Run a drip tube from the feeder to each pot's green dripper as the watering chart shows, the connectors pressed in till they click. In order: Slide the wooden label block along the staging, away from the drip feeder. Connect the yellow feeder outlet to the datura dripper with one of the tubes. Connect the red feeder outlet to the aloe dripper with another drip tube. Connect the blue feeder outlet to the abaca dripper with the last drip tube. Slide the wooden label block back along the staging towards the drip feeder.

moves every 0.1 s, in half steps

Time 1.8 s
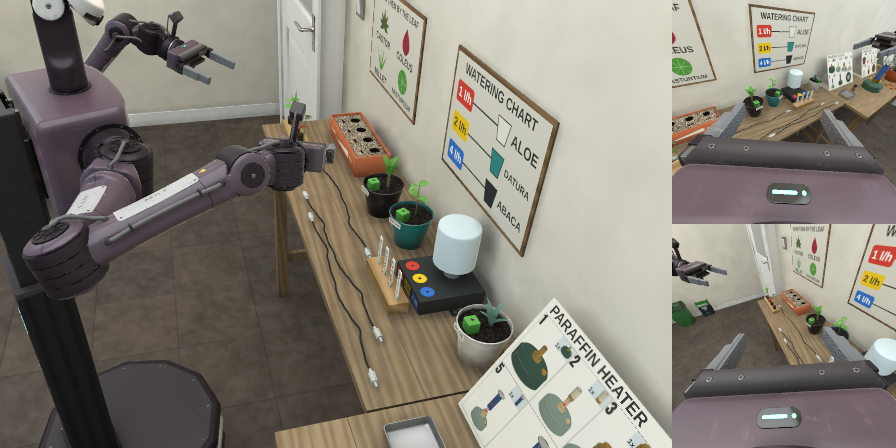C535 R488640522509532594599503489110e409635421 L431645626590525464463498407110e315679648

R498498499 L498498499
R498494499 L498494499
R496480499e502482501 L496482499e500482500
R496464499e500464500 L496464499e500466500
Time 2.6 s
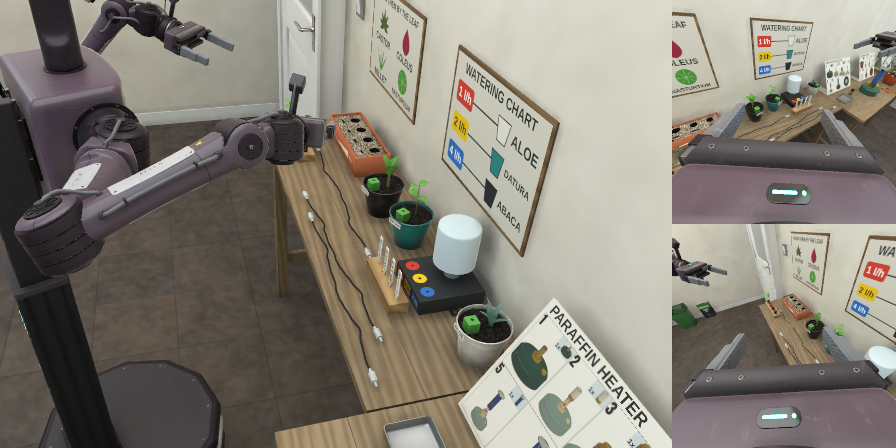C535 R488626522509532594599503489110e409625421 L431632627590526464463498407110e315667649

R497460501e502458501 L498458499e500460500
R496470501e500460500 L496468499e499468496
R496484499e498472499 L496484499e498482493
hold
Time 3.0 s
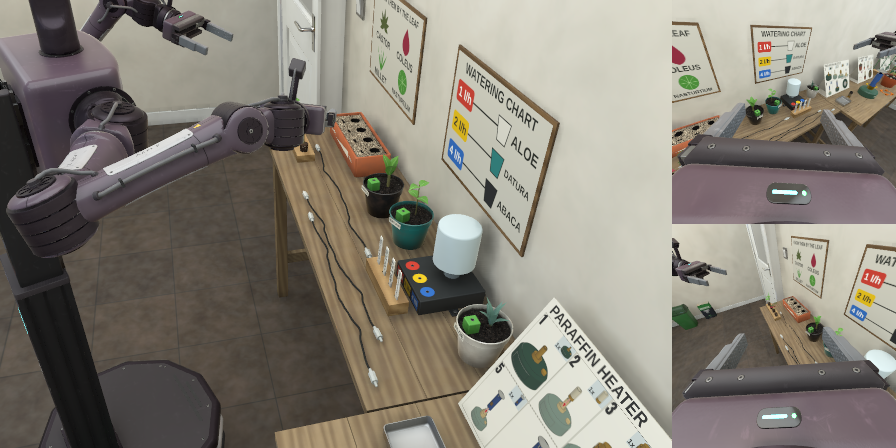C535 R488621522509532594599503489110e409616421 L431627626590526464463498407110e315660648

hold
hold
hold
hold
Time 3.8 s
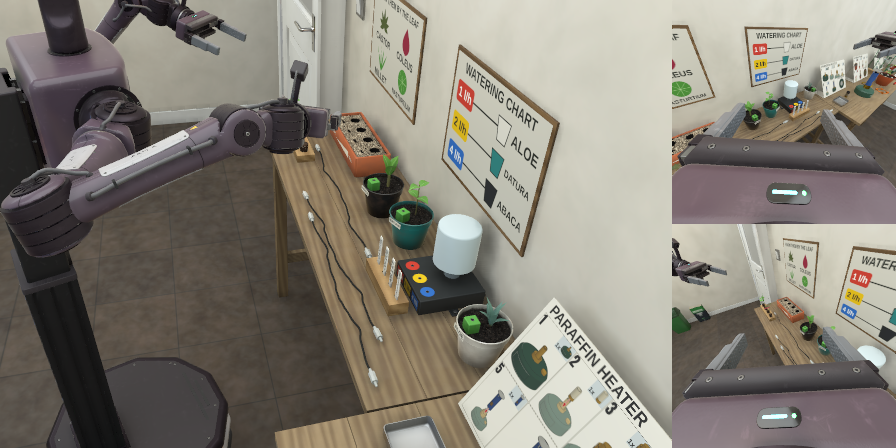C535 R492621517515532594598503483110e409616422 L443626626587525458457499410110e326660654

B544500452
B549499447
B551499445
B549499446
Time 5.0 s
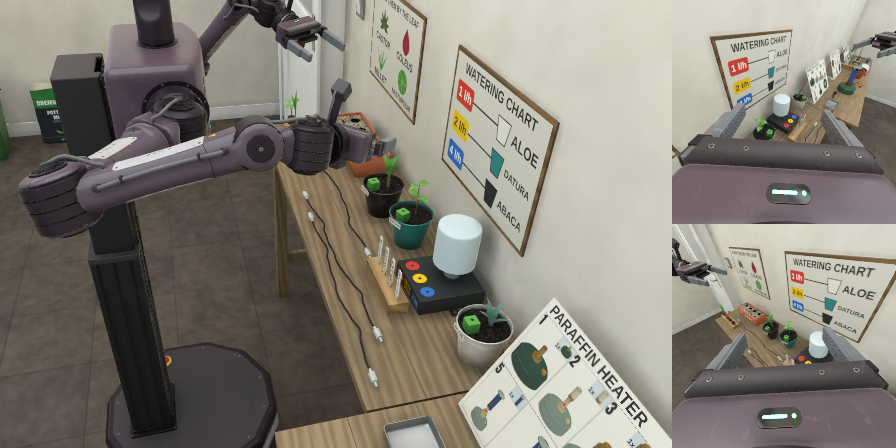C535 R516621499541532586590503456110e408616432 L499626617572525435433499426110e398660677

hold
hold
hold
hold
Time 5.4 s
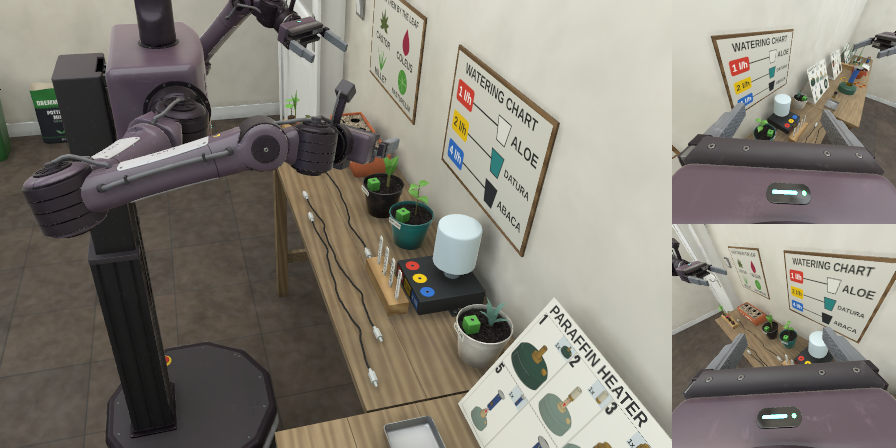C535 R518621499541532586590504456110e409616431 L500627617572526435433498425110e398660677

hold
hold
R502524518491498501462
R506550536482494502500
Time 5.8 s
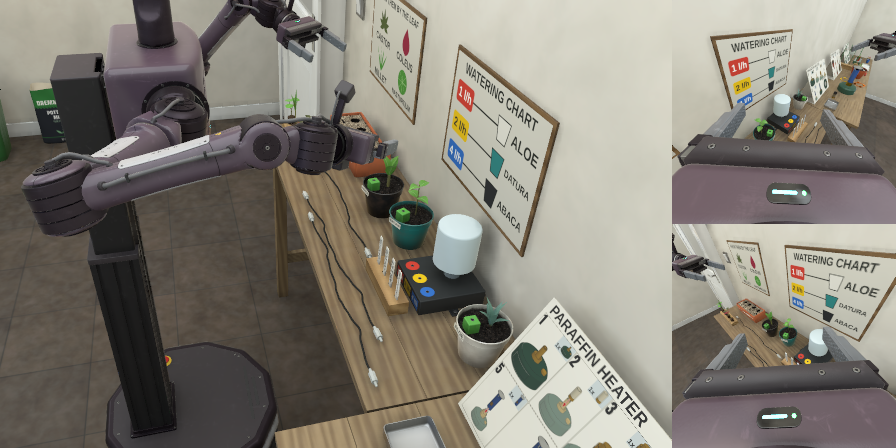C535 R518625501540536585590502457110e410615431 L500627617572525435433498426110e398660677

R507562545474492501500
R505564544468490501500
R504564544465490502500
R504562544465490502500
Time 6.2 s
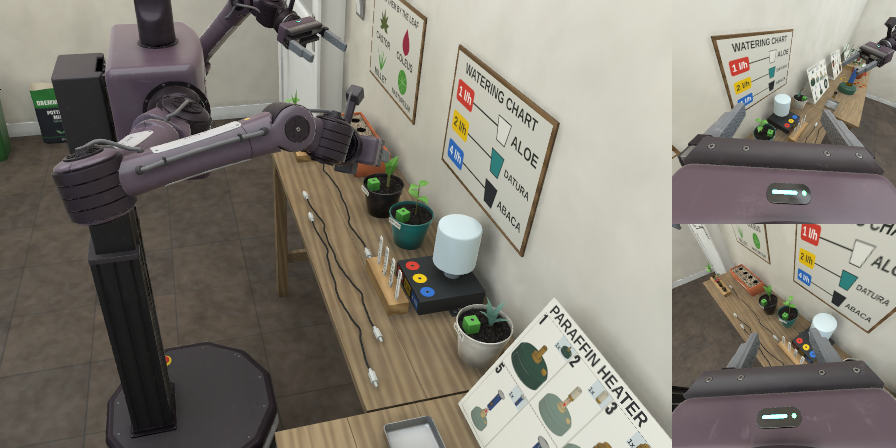C535 R520639512532556576593494465072e421609430 L500627617572526435433498425110e398660677

R505564544463490502500e596506492
R505564544463490502500
R506560543465492502500
R505558540467492503500
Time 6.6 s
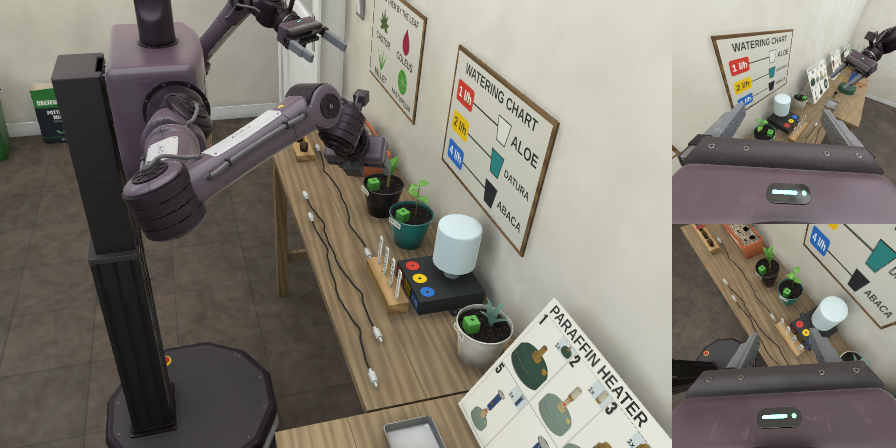C535 R522653521526575561596488474072e445614429 L500627617572526435433498425110e398660677

R504556537469492504500
R502554537471492503500e631586555
R502550537472492501500e601534555
R501542534472492501500e579488547
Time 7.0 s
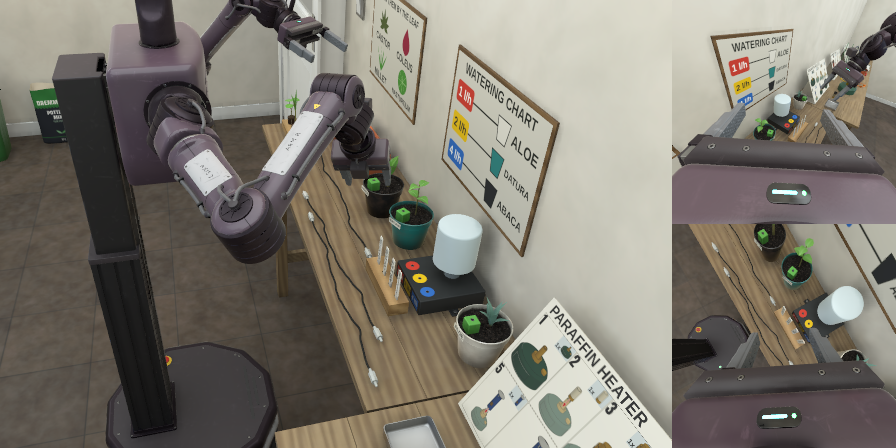C535 R523665529521587545597485483072e471630438 L500627617572526435433498425110e398660677

R500540530474492501500e564468542
R502544530476492502500e560462547 Le499498502
R504554536471492503500e569458563 Le499498502
R507562541465492502500e578456581
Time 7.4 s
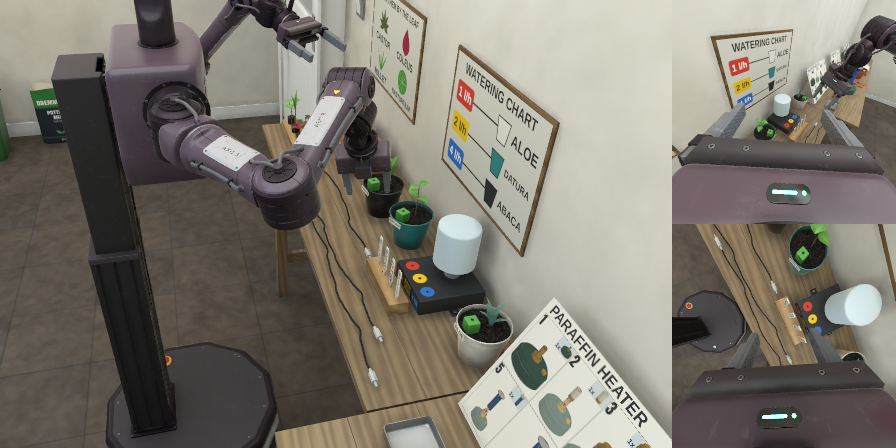C535 R525676537517595527599484493072e485622449 L500627617572526435433498425110e398660677

R508564543463490502500e576454601
R505564544465490502500e566458606
R504562544465490502500e558468616
R504562542465490502500e548468627
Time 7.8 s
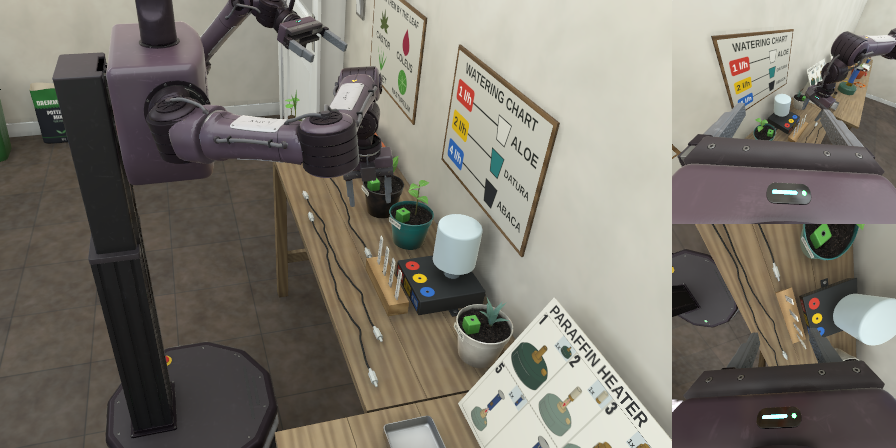C535 R527691547513599501599487505072e500613473 L500627617572526435433498425110e398660677

R504564542466490501500e535466640
R504564544466490501500e520468652
R504562544465488502500e504476663
R506562543465488502500e487492669
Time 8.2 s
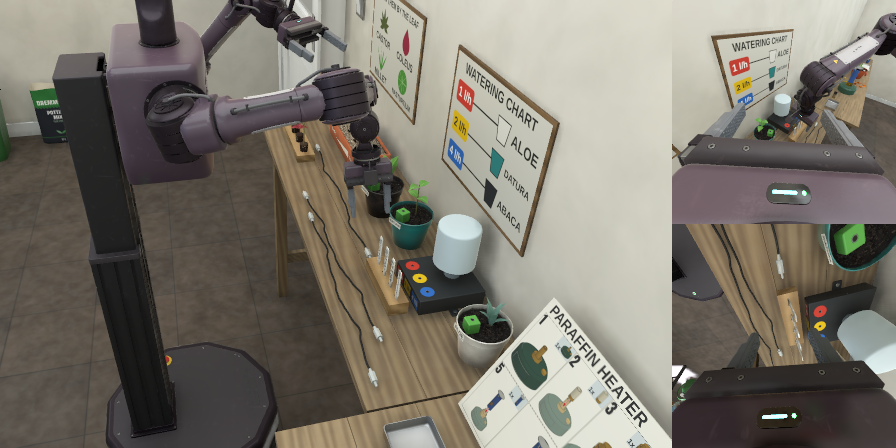C535 R528705557512596475598492516072e505606505 L500627617572526435433498425110e398660677

R509562541466490501500e474524663
R508566537468490501500e465562651
R506568530470490502500
R505566521474490501500
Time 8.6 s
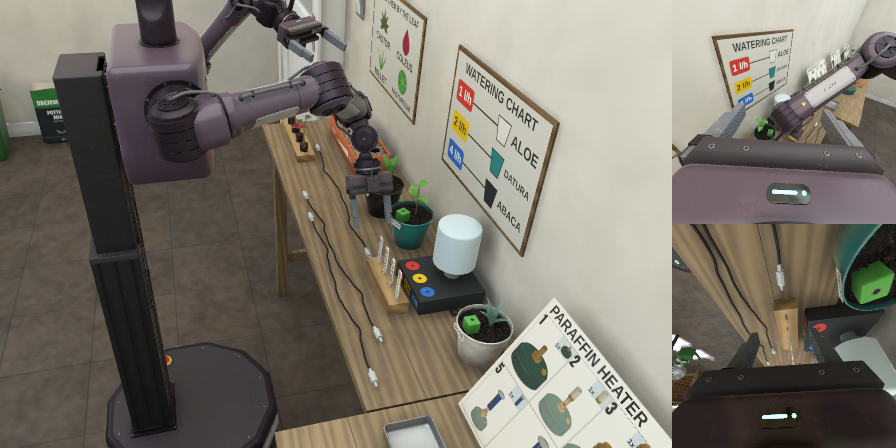C535 R531720565513587453597498524072e498617538 L500627617572526435433498425110e398660677

R503560503485494501500
R504550489494498500500
R503528486
R499508491
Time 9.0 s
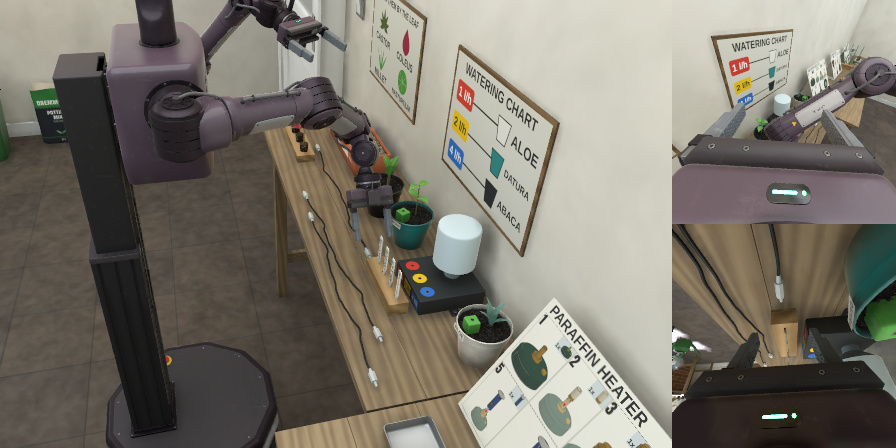C535 R532729564514585448597500526072e493629546 L500627617572525435433498426110e398660677

hold
hold
hold
hold
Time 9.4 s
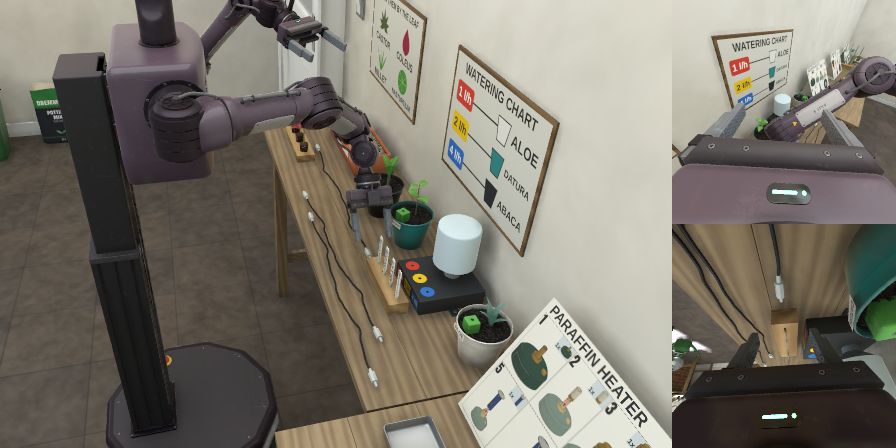C535 R532729564514585448597500526072e493629546 L500627617572525435433498425110e398660677

R498498495
R496498494
R496498494
hold
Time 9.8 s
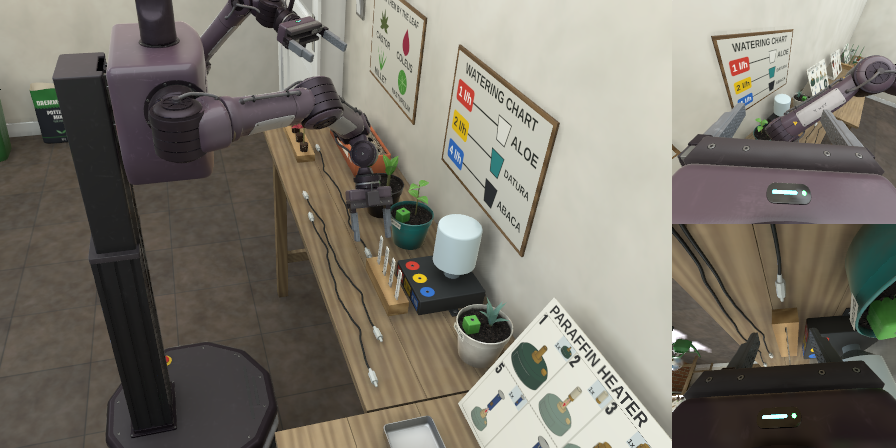C535 R532729564514585449597500526072e494628546 L500627617572525435433498426110e398660677

hold
R502518488
R507540479500498500500
R509548474
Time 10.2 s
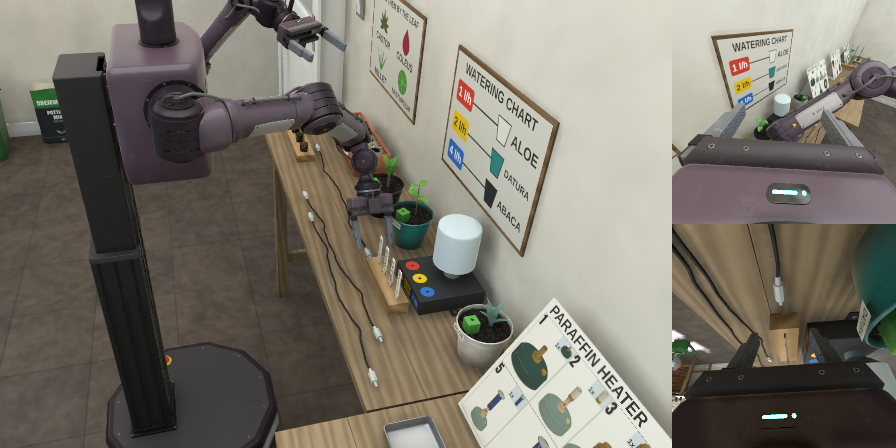C535 R533735561514585448596500527072e494631545 L500627617572525435433498426110e398660677

R507544473
R504536476e500536487
R503526480
R500514487
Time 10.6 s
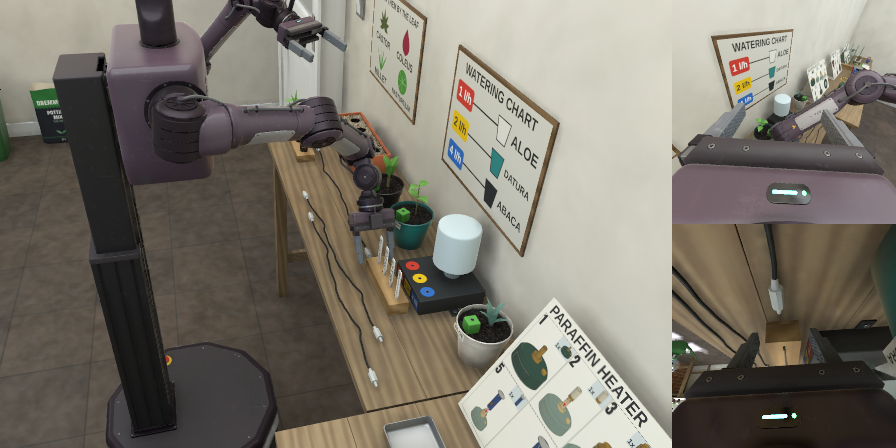C535 R534742557514585449596500527072e494638543 L500627617572525435433498425110e398660677

hold
hold
R497498497503500499460
R497498497502500501460
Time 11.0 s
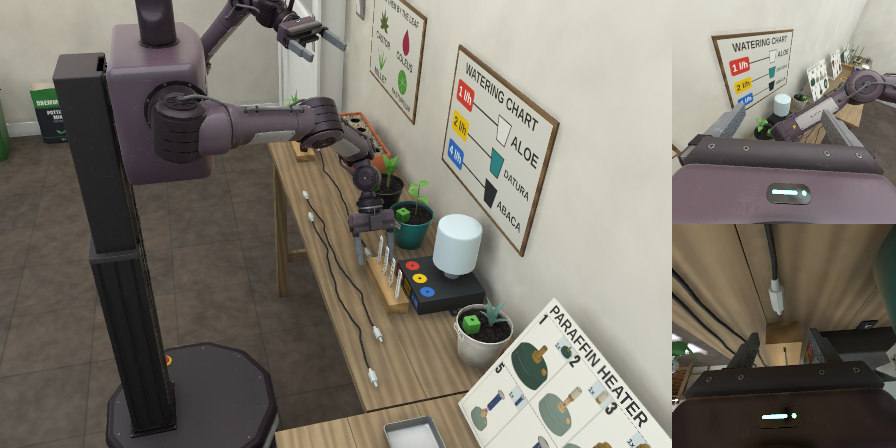C535 R534743557514585449596500527072e495638542 L500627617572525435433498426110e398660677

R499498496500500500460
hold
hold
R497498497500500500460
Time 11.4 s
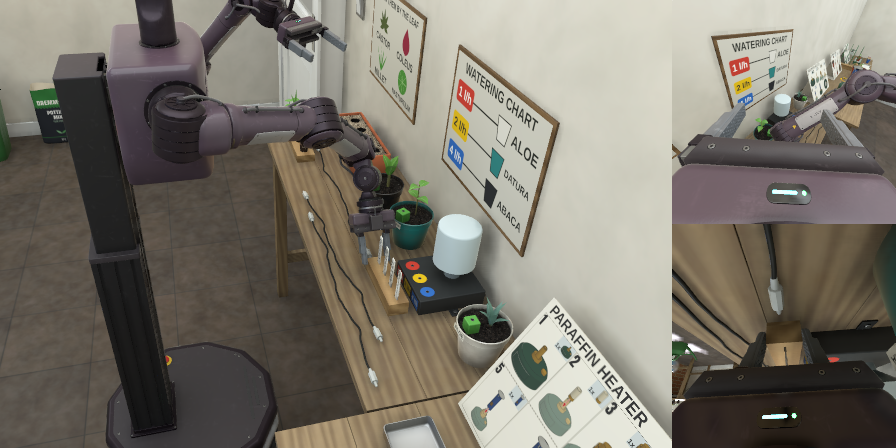C535 R534743557514585449596500527050e495638542 L500627617572525435433498426110e398660677

R497498497500500500460
R497498497500500500490
R497498497500500500490
R497498497500500500490
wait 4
R500496483
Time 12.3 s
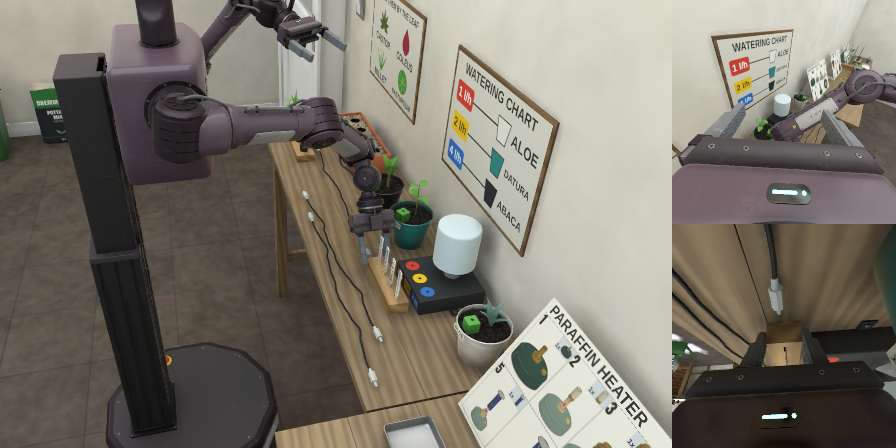C535 R534743557514585449596500527050e495638542 L500627617572525435433498426110e398660677

R503496467
R510496448
R512496436
R516496425500502500500
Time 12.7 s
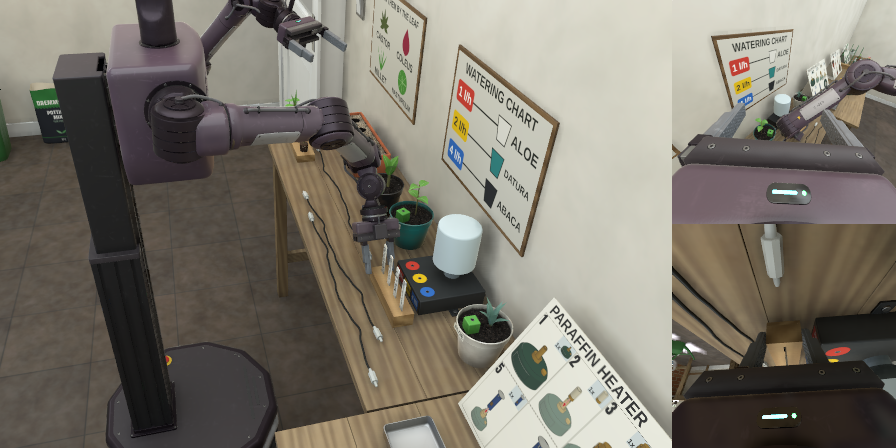C535 R537742545514585449596500527050e500634534 L500627617572525435433498426110e398660677

R518498419
R519498417
R519498417
R521498418e516500438
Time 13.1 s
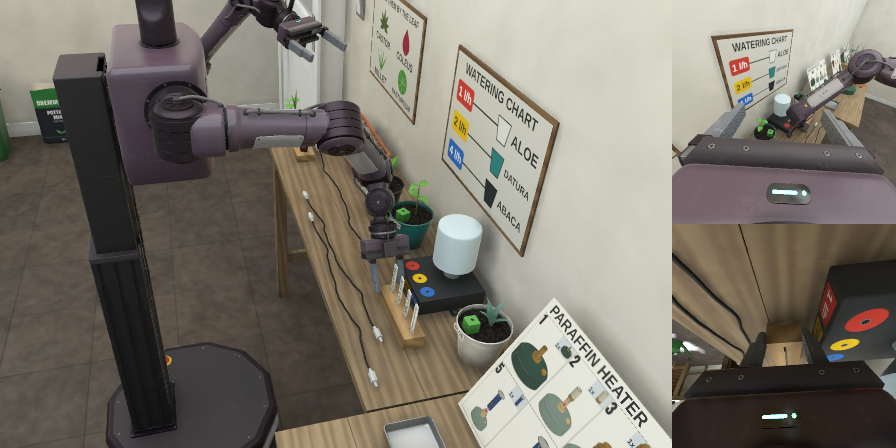C535 R542742528514585449596500526050e505630521 L500627617572525435433498426110e398660677

R521498418e512508430
R519498416e509512427
R519498417e505516427
R518498426
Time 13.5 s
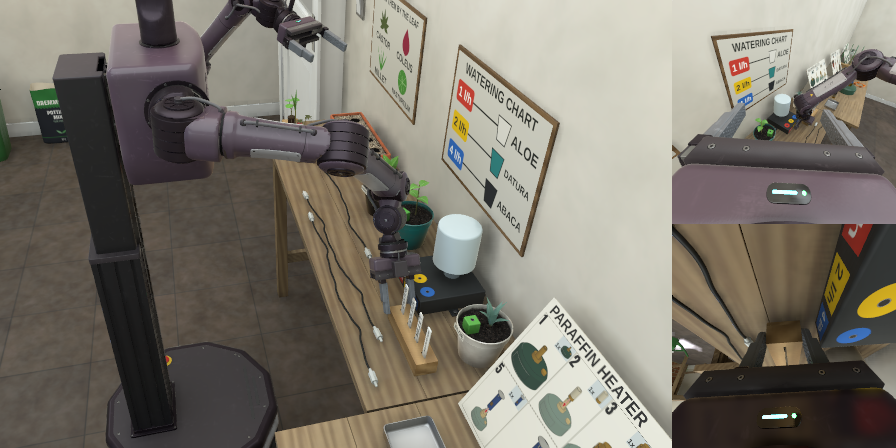C535 R546742510514585449597500526050e507631503 L500627617572525435433498426110e398660677

R515498435e499504455
R512498449e497510461
R507498462500500500516
R503498480
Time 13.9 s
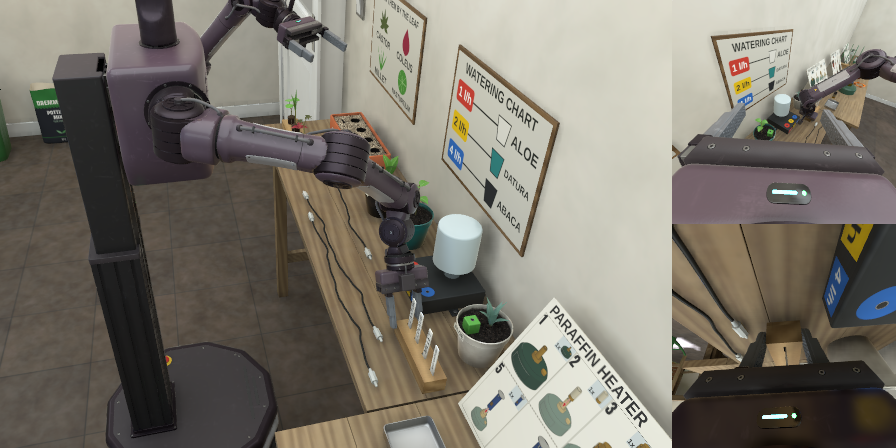C535 R549742500514585449596500526050e507632494 L500627617572525435433498426110e398660677

hold
hold
R498498499
hold
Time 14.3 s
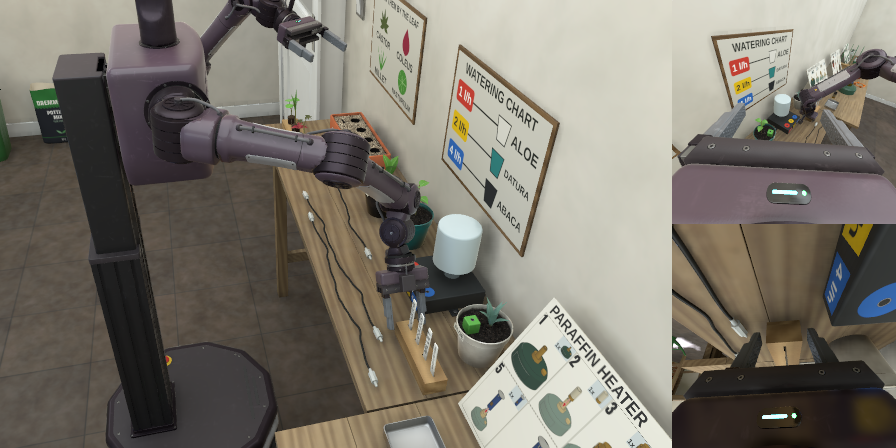C535 R549742500514585449596500526066e507632493 L500627617572525435433498425110e398660677

hold
hold
hold
R498500499
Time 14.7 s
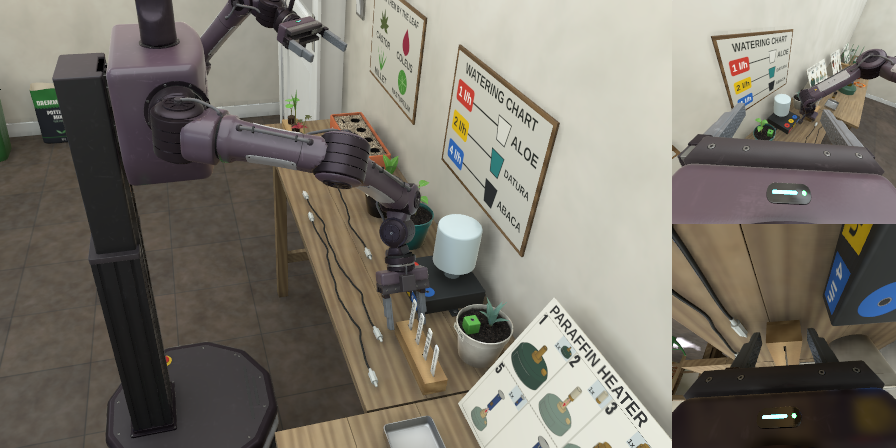C535 R549742500514585449596500526066e507632493 L500627617572525435433498426110e398660677

R499500502
hold
hold
hold
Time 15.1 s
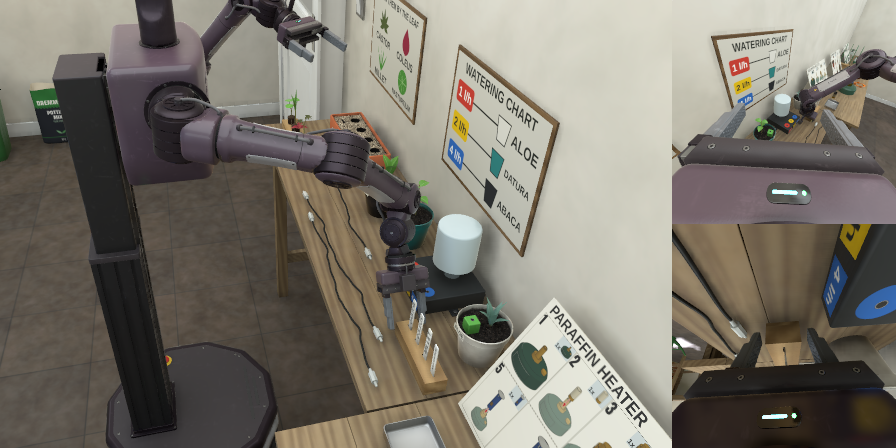C535 R549742500514585449596500526066e507632494 L500627617572525435433498425110e398660677

R494484506 L497522514508502503460
R490470516500500500474 L498548529516506508460
R482466526 L496558537523508512460
R473468533500498500500 L496558537529510514460
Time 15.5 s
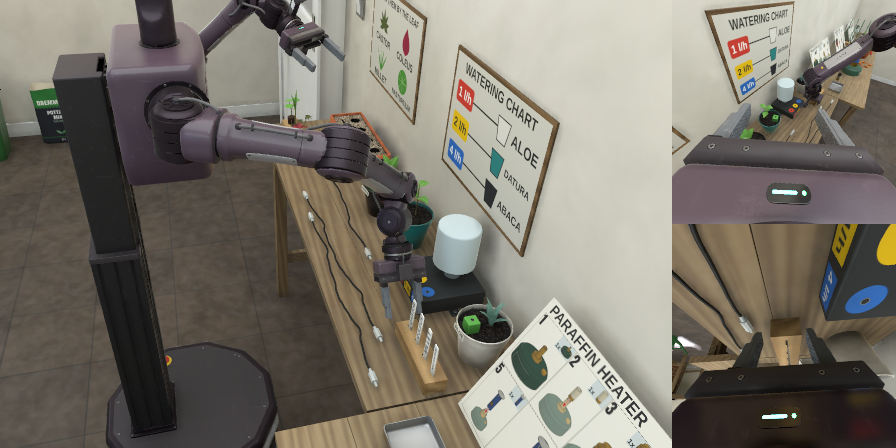C535 R546737505514585449596500527054e507629494 L500637624567539436430504429087e395656679

R463472538500494500500 L498558535531512513460
R457478538502490501500 L498558535531512513460
R452488538501488503500 L496558535531510515460e501420522
R452492538501486503500 L496556537531510515500e518442515
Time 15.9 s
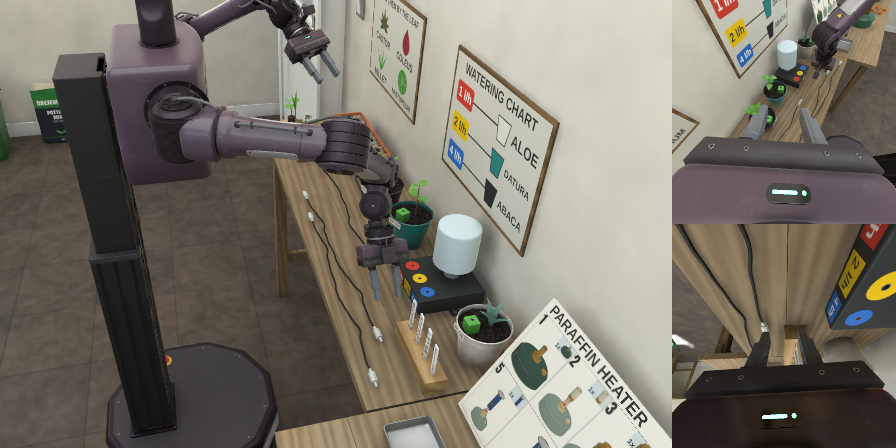C535 R537733514517586451594501534040e507626495 L500650632556560442423511437039e394640684

R455492543504486501500 L495558538531510515500e531470509
R460492547504486501500e503482533 L496558537531510515500e545488505
R462492548501486503500e502480543 L496558535533510516500e550496503
R465490551501488503500 L496558535533512516500e551498501
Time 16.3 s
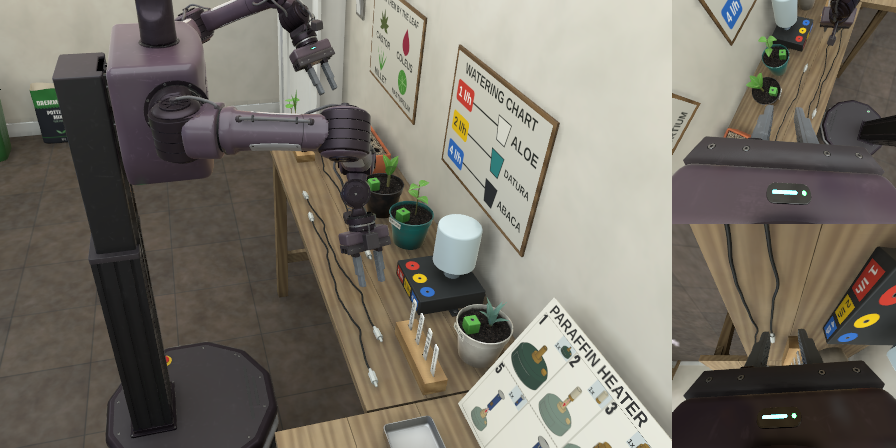C535 R529731525522587455590501545040e507623501 L500663641544578455417516447030e401635685

R469490553501488503500e499494540 L497558533531512515500e544490501
R472492554504486501500e497482550 L498558531531510515500e540478501
R476492555504486501500e495484551 L497558533533510514500e534466501
R476490555502486501500 L496558535533512514500e538464501
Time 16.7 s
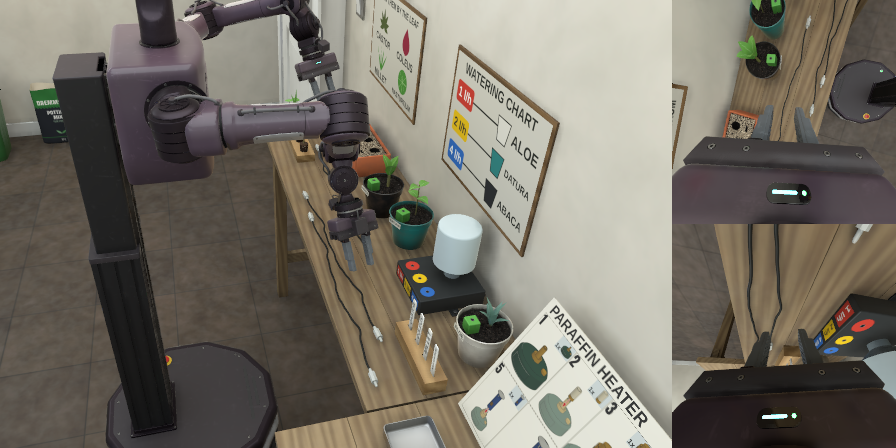C535 R523729538525588459585501553040e507620510 L500676649531591472411518459030e409630686

R477490558502486501500 L498556535531510515500e540466500
R480490557504486501500e490490547 L498556535531510515500e545472493
R482490557503486503500e488480553 L498558535533510516500e543478492
R484490558503486503500e486488550 L496558535533510516500e548482491
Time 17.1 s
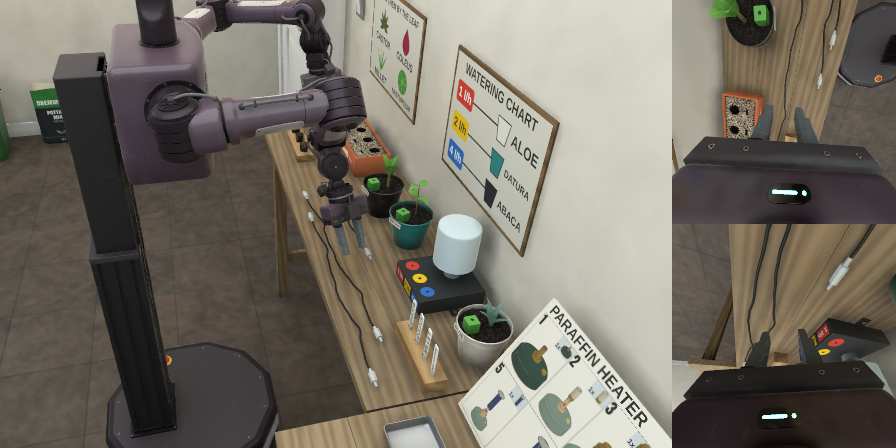C535 R519727551528589463578501562040e505617521 L500689657518598492406515471030e417624685

R486492559502488501500 L496556535531512513500e547486487
R491490561502488501500 L497556533531512513500e552490485
R498490559504486501500 L499556534531510515500e555490483
R505492557504486501500 L499556534531510515500e556484480
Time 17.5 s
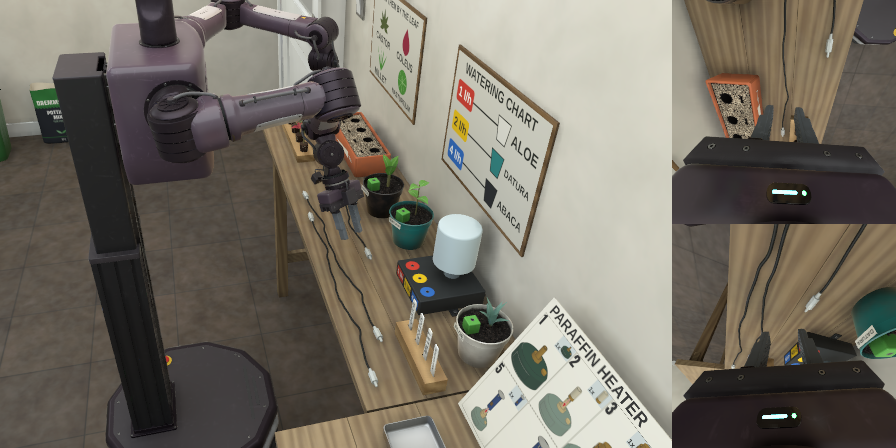C535 R518725564531590468571501570040e502617529 L500702666507599514402510482030e427621682

R514496556504486501500 L499558534531512513500e557482476
R521500554502486501500 L499556534531512513500e563488471
R524512540502490501500e490520528 L496558535531510513500e568488465
R520528520502494501500e494532517 L496562535529510513500e564500463
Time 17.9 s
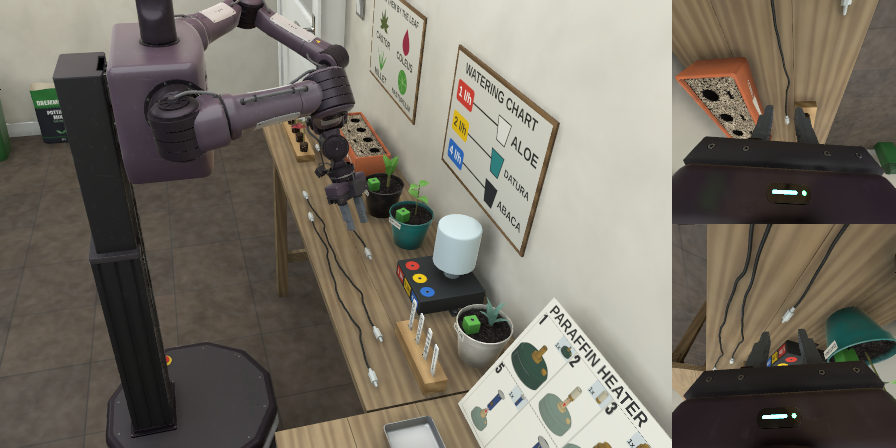C535 R523728575532590471565501576040e499619536 L500716674499593537400502492030e440617676

R516530502e497528508 L498556531519506507500
R510524495e501522503 L496548522508502503500
R502512494 L494528511
hold
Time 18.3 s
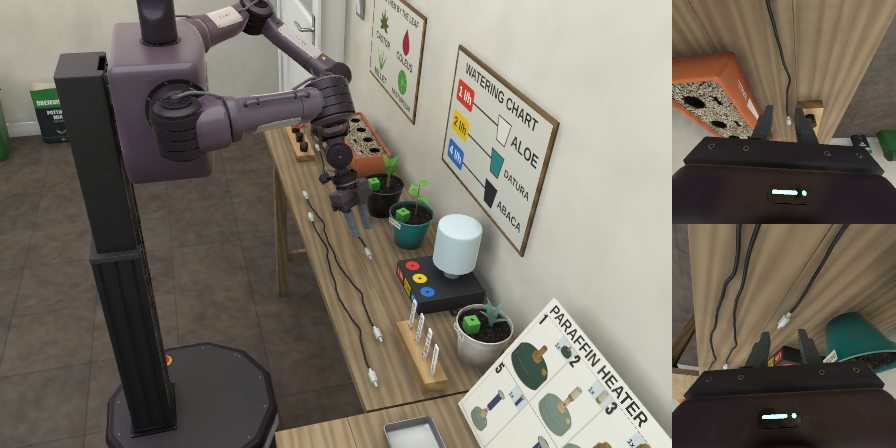C535 R525732575532590472565501576040e499623537 L500725679497591542400500494030e445620673

L497498497
L499496497
hold
hold
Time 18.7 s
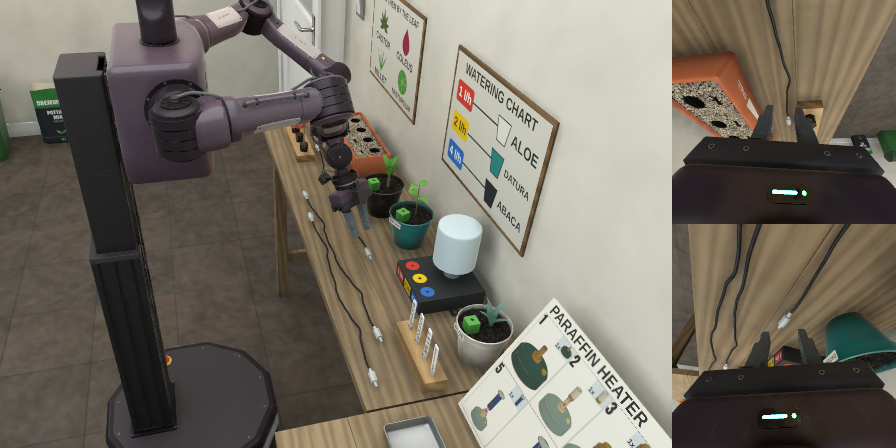C535 R525732575532590472565500576040e499623537 L500725679498591542400500494030e445621673

L499496496
R499498496 L498496495
hold
hold
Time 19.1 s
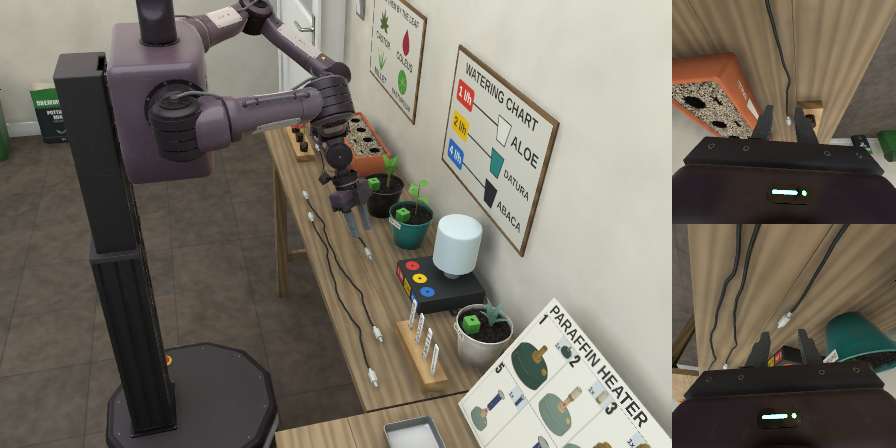C535 R525732575532590472565500576040e499623536 L500724678498591542400500494030e445620673

hold
R505520493
R510542489
R514550486e499544497
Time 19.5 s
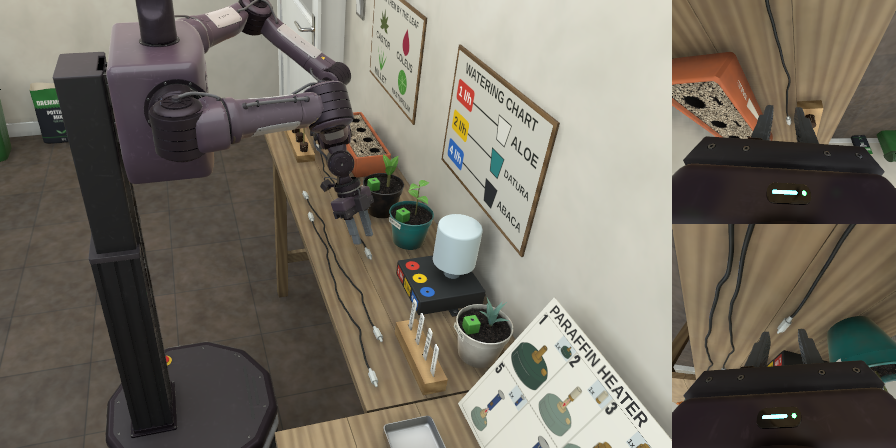C535 R527738573532590472565500576040e499626537 L500725678498591542400500494030e445620673

R514546486e501552490
R511538487e501548485
R508528488e499538485
R505514491
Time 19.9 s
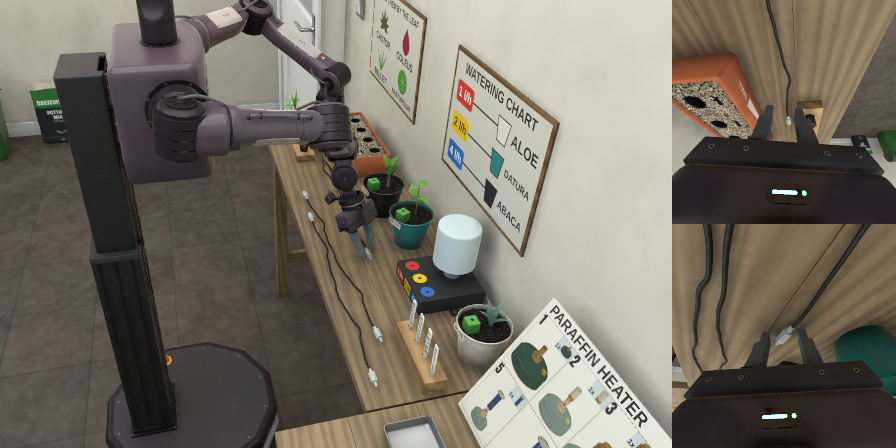C535 R529746571532590472565500576040e500636534 L500724678498591542400500494030e445620673

hold
hold
R498498499502500501460
hold
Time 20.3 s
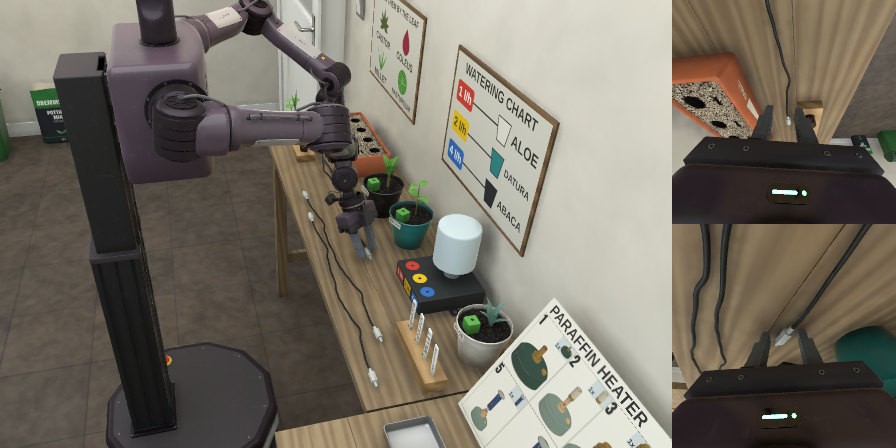C535 R530746571532591473565500576040e500636533 L500725678498591542400500494030e445621673

hold
hold
hold
hold
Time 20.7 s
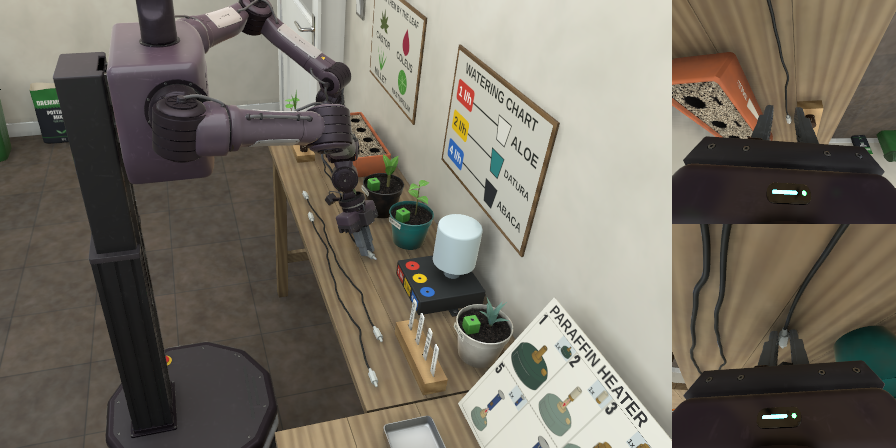C535 R530746571532591473565500576014e500636533 L500724678498591542400500494030e445621673

hold
hold
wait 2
R497480478 L499502497
R498462459 L499508497
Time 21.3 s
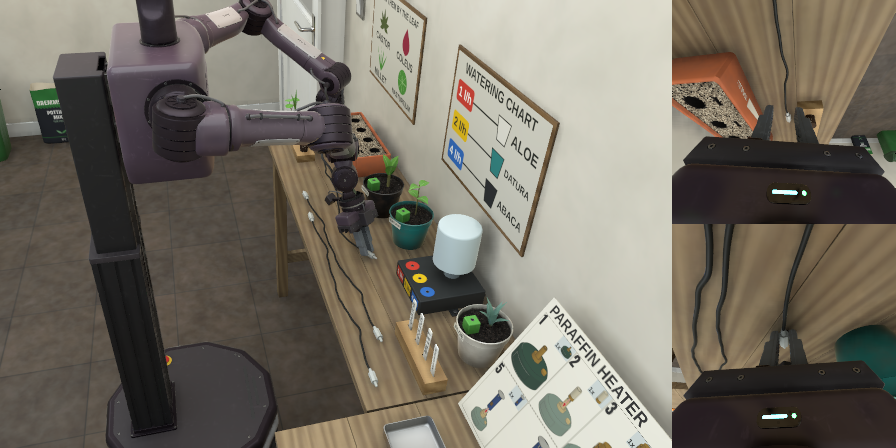C535 R530745570532591473565500576013e501635531 L500725678498591542400500494030e445621673

R500466441 L498512495502502501500
R499480425 L498514495502504501500
R498492416 L497514497500504500500
R500496417 L499514497500504500500
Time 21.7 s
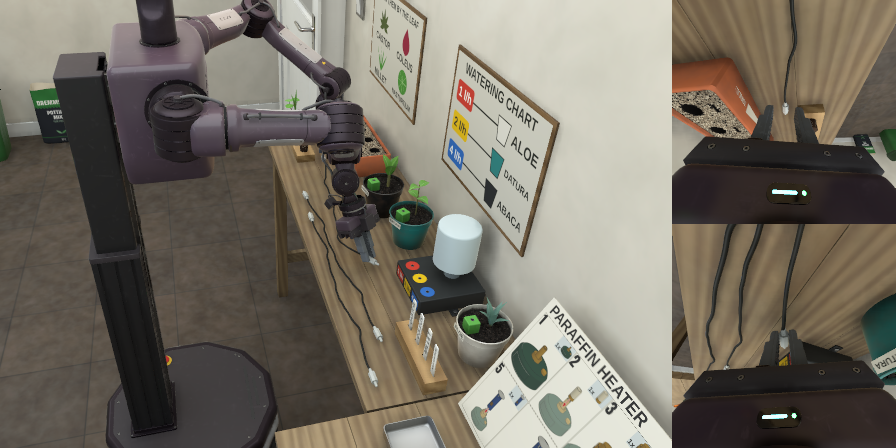C535 R530740555532591473565500576013e506628518 L500728678498591542400500496030e446622673

R499498419 L498514499
R498498421 L499512497
R498500434 L499508497501502498500
R498500446e502500454 L499506497
